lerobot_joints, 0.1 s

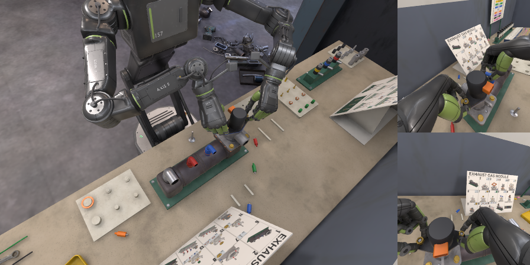R joints 70 29 -70 114 34 -94 110, 521 -42 215, 21 39 -90, 88 -48 0, 1, tips 15 35 124, 16 60 125, 7 43 72, -10 40 63, -21 39 57. L joints 71 40 -67 97 82 -58 32, 523 58 213, -21 -38 -90, -88 48 0, 3, tips 14 -34 123, 16 -59 124, 6 -44 71, -10 -40 63, -21 -40 57. Torso joints 443. Base. Camera 769 -378 821, -40 35 -85, 58 81 6
{"right_j1.pos": 69.6, "right_j2.pos": 28.8, "right_j3.pos": -69.6, "right_j4.pos": 114.1, "right_j5.pos": 34.2, "right_j6.pos": -93.8, "right_j7.pos": 109.8, "right_grip.pos": 1, "right_thumb_x.pos": 15.2, "right_thumb_y.pos": 35.4, "right_thumb_z.pos": 123.9, "right_index_x.pos": 15.7, "right_index_y.pos": 59.7, "right_index_z.pos": 124.7, "right_middle_x.pos": 6.7, "right_middle_y.pos": 43.5, "right_middle_z.pos": 71.6, "right_ring_x.pos": -9.5, "right_ring_y.pos": 40.3, "right_ring_z.pos": 63.4, "right_little_x.pos": -21.3, "right_little_y.pos": 39.3, "right_little_z.pos": 57.1, "left_j1.pos": 71.4, "left_j2.pos": 40.1, "left_j3.pos": -67.1, "left_j4.pos": 96.9, "left_j5.pos": 81.5, "left_j6.pos": -58.3, "left_j7.pos": 31.8, "left_grip.pos": 3, "left_thumb_x.pos": 14.4, "left_thumb_y.pos": -33.6, "left_thumb_z.pos": 123.5, "left_index_x.pos": 15.9, "left_index_y.pos": -59.2, "left_index_z.pos": 124.5, "left_middle_x.pos": 6.4, "left_middle_y.pos": -43.5, "left_middle_z.pos": 71.2, "left_ring_x.pos": -9.6, "left_ring_y.pos": -40.1, "left_ring_z.pos": 63.3, "left_little_x.pos": -21.0, "left_little_y.pos": -39.6, "left_little_z.pos": 57.0, "t1.pos": 443.2, "forward.pos": 0.0, "left.pos": 0.0, "turn_left.pos": 0.0}

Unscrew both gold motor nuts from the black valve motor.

{"right_j1.pos": 69.3, "right_j2.pos": 34.4, "right_j3.pos": -67.9, "right_j4.pos": 112.6, "right_j5.pos": 42.6, "right_j6.pos": -79.0, "right_j7.pos": 92.8, "right_grip.pos": 0, "right_thumb_x.pos": 15.9, "right_thumb_y.pos": 41.0, "right_thumb_z.pos": 122.3, "right_index_x.pos": 16.6, "right_index_y.pos": 53.9, "right_index_z.pos": 122.9, "right_middle_x.pos": 6.7, "right_middle_y.pos": 43.5, "right_middle_z.pos": 68.6, "right_ring_x.pos": -9.5, "right_ring_y.pos": 40.3, "right_ring_z.pos": 60.4, "right_little_x.pos": -20.3, "right_little_y.pos": 40.3, "right_little_z.pos": 55.1, "left_j1.pos": 70.0, "left_j2.pos": 41.3, "left_j3.pos": -67.1, "left_j4.pos": 106.0, "left_j5.pos": 63.4, "left_j6.pos": -61.2, "left_j7.pos": 59.2, "left_grip.pos": 0, "left_thumb_x.pos": 15.3, "left_thumb_y.pos": -36.2, "left_thumb_z.pos": 122.7, "left_index_x.pos": 15.7, "left_index_y.pos": -56.7, "left_index_z.pos": 123.7, "left_middle_x.pos": 6.5, "left_middle_y.pos": -43.5, "left_middle_z.pos": 68.3, "left_ring_x.pos": -9.7, "left_ring_y.pos": -40.2, "left_ring_z.pos": 61.1, "left_little_x.pos": -20.5, "left_little_y.pos": -39.0, "left_little_z.pos": 55.8, "t1.pos": 443.1, "forward.pos": 0.0, "left.pos": 0.0, "turn_left.pos": 0.0}
